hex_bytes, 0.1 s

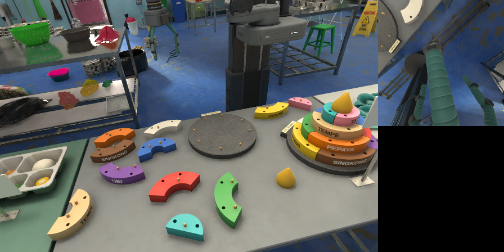R -158 302 1040, 0 100 0, -98 0 -18, 128. Base. Camera 582, -6 57 82, 99 10 0

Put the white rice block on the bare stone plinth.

7FF800892800800800000800800800
